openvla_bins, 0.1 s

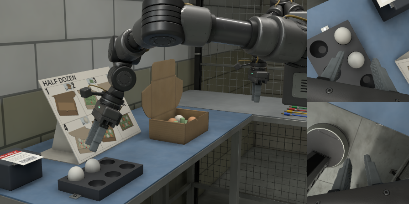R 427 -14 1681, -3 98 20, -7 -21 98, 25. L -176 120 1147, -41 91 4, -33 -19 92, 53. Base. Camera 1308, 0 -98 -20

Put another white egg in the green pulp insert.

128 128 128 128 128 128 58 128 138 130 128 128 128 122 128 128 128
